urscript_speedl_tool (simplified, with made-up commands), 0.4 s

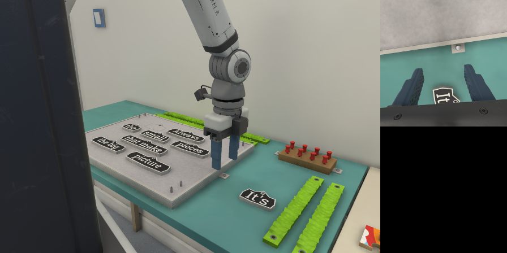R 83 313 591, 0 100 1, 69 0 73, 56. Base. Camera 1183, 0 36 93, 100 0 0

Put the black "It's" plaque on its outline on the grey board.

speedl(in_tool([-0.146, -0.017, 0.061, 0.00, 0.00, 0.00]), a=5)
rq_move(125)
set_base([0.000, 0.000, 0.000])
